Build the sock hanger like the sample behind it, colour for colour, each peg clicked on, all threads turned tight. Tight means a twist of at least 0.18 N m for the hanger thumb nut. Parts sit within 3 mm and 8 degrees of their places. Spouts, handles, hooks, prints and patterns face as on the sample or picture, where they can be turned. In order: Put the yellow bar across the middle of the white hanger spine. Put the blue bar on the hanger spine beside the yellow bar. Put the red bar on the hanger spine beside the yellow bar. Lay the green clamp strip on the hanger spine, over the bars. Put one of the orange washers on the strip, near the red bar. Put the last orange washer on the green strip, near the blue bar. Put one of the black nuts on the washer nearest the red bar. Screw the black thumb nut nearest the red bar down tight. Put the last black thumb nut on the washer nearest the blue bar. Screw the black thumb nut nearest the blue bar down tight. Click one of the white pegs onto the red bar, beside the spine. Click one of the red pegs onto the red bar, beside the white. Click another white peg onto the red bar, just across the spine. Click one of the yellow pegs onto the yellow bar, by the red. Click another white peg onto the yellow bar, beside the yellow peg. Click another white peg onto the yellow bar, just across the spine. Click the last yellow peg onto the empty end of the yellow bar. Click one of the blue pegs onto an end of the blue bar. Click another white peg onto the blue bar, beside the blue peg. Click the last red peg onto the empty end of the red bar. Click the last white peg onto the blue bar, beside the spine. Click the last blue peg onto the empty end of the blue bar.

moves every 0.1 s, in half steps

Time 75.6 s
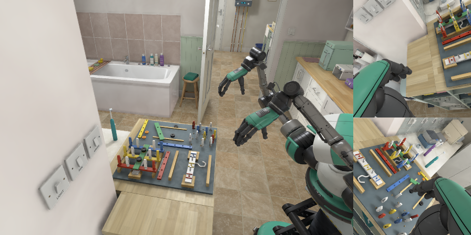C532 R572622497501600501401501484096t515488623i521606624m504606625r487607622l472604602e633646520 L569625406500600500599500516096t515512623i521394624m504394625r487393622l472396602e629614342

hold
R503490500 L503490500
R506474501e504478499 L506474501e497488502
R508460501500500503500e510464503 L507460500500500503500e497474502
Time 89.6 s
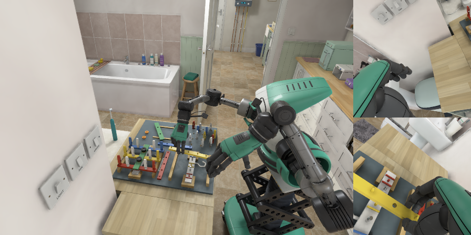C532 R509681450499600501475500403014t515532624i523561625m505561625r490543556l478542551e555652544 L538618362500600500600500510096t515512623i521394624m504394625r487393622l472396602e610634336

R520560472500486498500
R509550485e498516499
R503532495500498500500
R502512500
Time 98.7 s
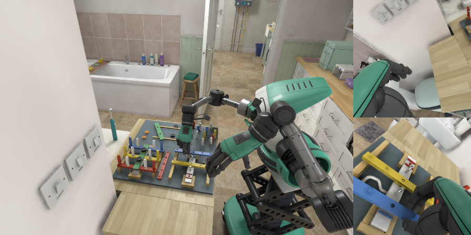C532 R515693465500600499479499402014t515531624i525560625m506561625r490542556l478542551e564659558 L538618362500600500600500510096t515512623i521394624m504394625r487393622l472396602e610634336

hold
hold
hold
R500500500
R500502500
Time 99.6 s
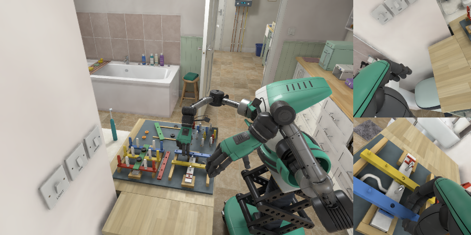C532 R514695465500600498476498403014t515531624i525560625m506561625r490542556l478542551e564660558 L538618362500600500600500510096t515512623i521394624m504394625r487393622l472396602e610634336

R502508500
R500510500
R500508500
hold
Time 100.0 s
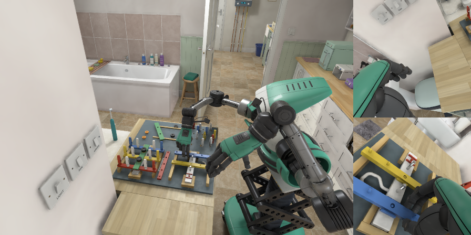C532 R514697465500600498476498403014t515531624i525560625m506561625r490542556l478542551e565661559 L538618362500600500600500510096t515512623i521394624m504394625r487393622l472396602e610634336

hold
Rt502514496i498492498m500493497
Rt500499500i500499500m500499500
Ri500501500m500501500
Rt500499500i500502500m500502500
Rt500499500i500502500m500503500
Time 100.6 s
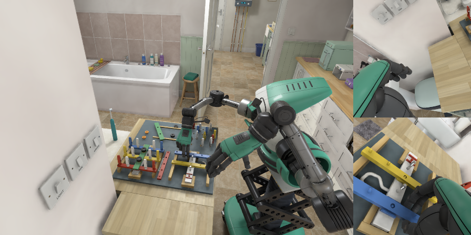C532 R514697465500600498476498403019t514528624i525562626m507563625r490542556l478542551e565661559 L538618362500600500600500510096t515512623i521394624m504394625r487393622l472396602e610634336

Rt500498500i500503500m500503500
Rt501493500i500508500m500506500r500500503l501498502
Rt501495500i499507500r500499503l500499503
Rt500497500m500504500r500498507l501498506
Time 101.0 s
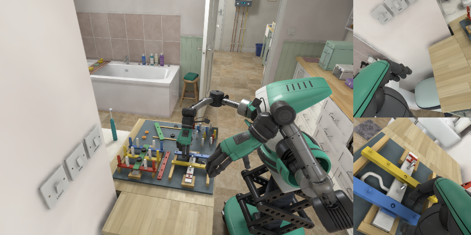C532 R514697465500600498476498403031t515523624i524569626m507568625r490541559l478541553e565661559 L538618362500600500600500510096t515512623i521394624m504394625r487393622l472396602e610634336

Rl500499504
R498490500500500502500m500501500r500500504
R496474501501500504500m500501500r500501503l500500502
R481462499499498513500r500500502
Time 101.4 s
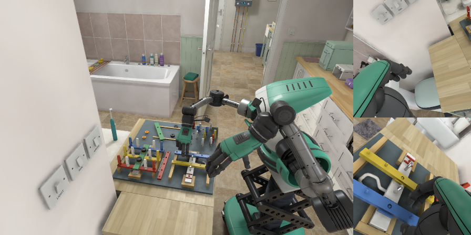C532 R514695465498600499476498403032t515523624i524570626m507570625r490541564l478540557e564660558 L538618362500600500600500510096t515512623i521394624m504394625r487393622l472396602e610634336

R458456498500494525500r500500502l500500502
R437464497501492537500e494486491
R425480498501490545500e494492491
R423500499500490548500l501499501e497506497
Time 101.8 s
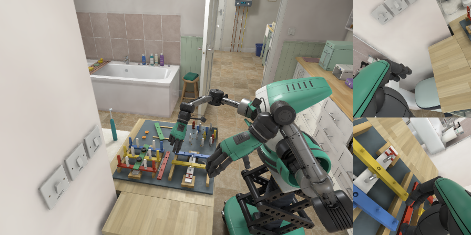C532 R499687464470595498484493402032t515523624i524570626m507570625r490540566l478540559e563658556 L538618362500600500600500510096t515512623i521394624m504394625r487393622l472396602e610634336

R432518499501490543500
R449528501500494533500
R471530501499496519500
R490522501
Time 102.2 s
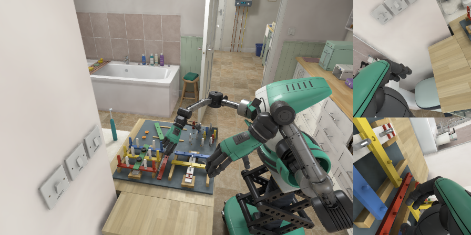C532 R489692464453588496490490401032t515523624i524570626m507570625r490540566l479539560e563661556 L538618362500600500600500510096t515512623i521394624m504394625r487393622l472396602e610634336

R498512500
hold
hold
hold
R501512498
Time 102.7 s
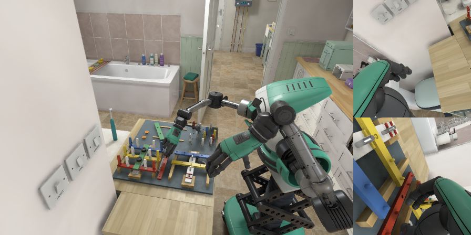C532 R488694464452588495491489401032t515523624i524570626m507570625r490540566l479539560e563662556 L538618362500600500600500510096t515512623i521394624m504394625r487393622l472396602e610634336

R502526500
R502530508502500501500
R502524518
R508514531
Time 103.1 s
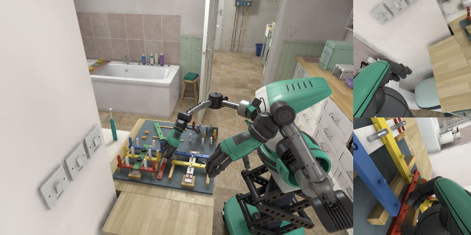C532 R489699465451587496491490401031t514524624i524570626m507570625r490540566l479539560e564664557 L538618362500600500600500510096t515512623i521394624m504394625r487393622l472396602e610634336

R509508543
R510502547t501498501
R508500548
R510500547t502497501e528494528
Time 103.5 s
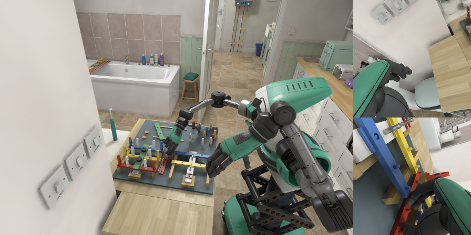C532 R491700475451587496491490401030t514525624i524570626m507570625r490540566l479539560e569665564 L538618362500600500600500510096t515512623i521394624m504394625r487393622l472396602e610634336

R510502547t502496501
R510502547
R509502545
R505502538t503495500
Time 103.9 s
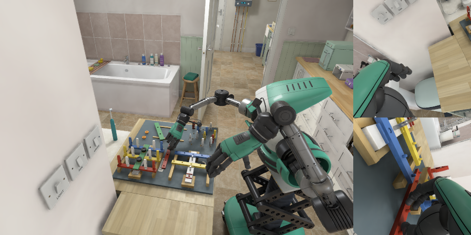C532 R493700484451587496491490401030t514525624i524570626m507570625r490540566l479539560e576664569 L538618362500600500600500510096t515512623i521394624m504394625r487393622l472396602e610634336

R505502528t503495500
R504502516t503494501
hold
Rt502494501
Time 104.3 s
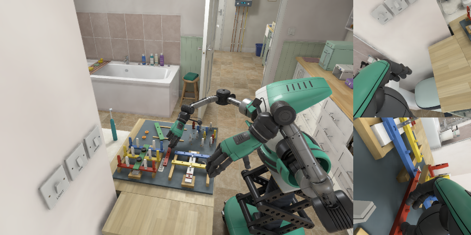C532 R493700488451587496491490401030t515525624i524570626m507570625r490540566l479539560e578664571 L538618362500600500600500510096t515512623i521394624m504394625r487393622l472396602e610634336

R498502500
Rt503493501
R498500499
R499498494
R499496494497508497500
R497496495495520495500
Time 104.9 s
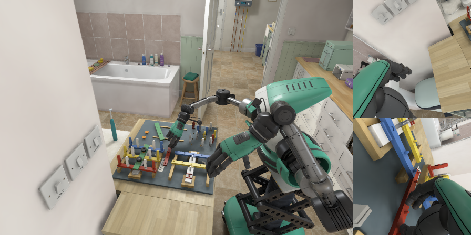C532 R493699487452588497488490401034t516521625i524570626m507570625r490540566l479539560e577664571 L538618362500600500600500510096t515512623i521394624m504394625r487393622l472396602e610634337

R497494495492532492500
R498492492489542490500t501499500
R498492492489548488500t500501500
R496494491486550487500t498504499e490490492
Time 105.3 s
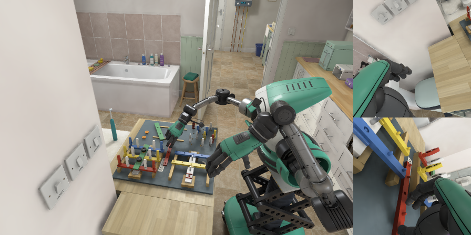C532 R493698486459591504460486410036t517519625i524570626m507570625r490540566l479539560e576663570 L538618362500600500600500510096t515512623i521394624m504394625r487393622l472396602e610634337

R496494491486550487500t498504499
R496494493486552487500
R496494493488552486500
R496494493488552486500t500501500
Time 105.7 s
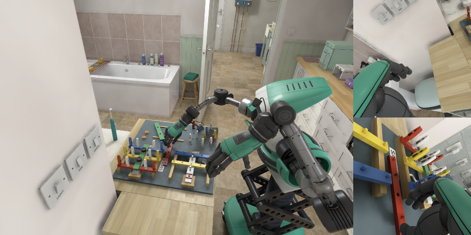C532 R492697485470595509428484433033t515522624i524570626m507570625r490540566l479539560e573662567 L538618362500600500600500510096t515512623i521394624m504394625r487393622l472396602e610634336

R497494495488552486500
R497494495486550487500
R496494493486548487500e472490472
R497496495488548486500
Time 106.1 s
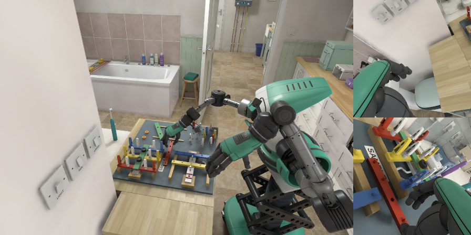C532 R492696484482598508409486461032t515523624i524570626m507570625r490540566l479539560e567661561 L538618362500600500600500510096t515512623i521394624m504394625r487393622l472396602e610634336

R495496495491548488500
R497498495491546488500
R497498497489544488500
R497498497489540490500
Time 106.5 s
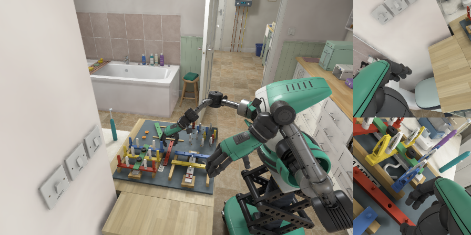C532 R491696483495600504400495500032t515523624i524570626m507570625r490540566l479539560e562661555 L538618362500600500600500510096t515512623i521394624m504394625r487393622l472396602e610634337

R498498499494530491500
R500500498496520493500
R500500498497510497500
hold
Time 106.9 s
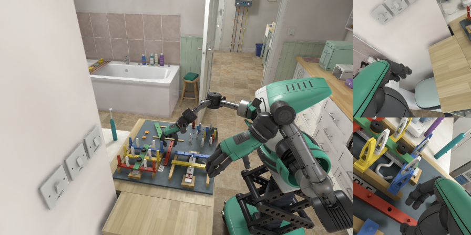C532 R491696482500600501401500516032t515523624i524570626m507570625r490540566l479539560e559661551 L538618362500600500600500510096t515512623i521394624m504394625r487393622l472396602e610634337

hold
R500514502
R503528503500498502500t500502500i500496499m500497500
R503532503t500504500i500493499m500495500e506506507
